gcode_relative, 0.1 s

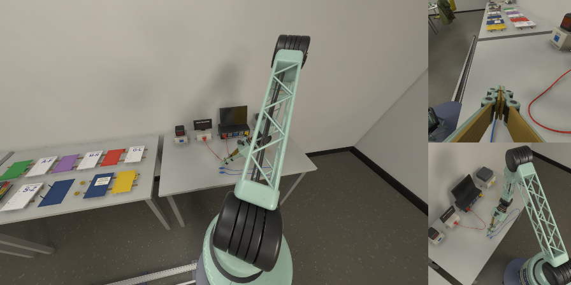R 358 -433 76, 52 53 -67, 58 -79 -17, 0. Base. Camera 28 143 911, 42 -59 -69, -81 -59 0

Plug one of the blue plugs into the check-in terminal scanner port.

G91 G1 X0.4 Y0.2 Z-7.0 A0.0 B0.0 C0.8 S0.0
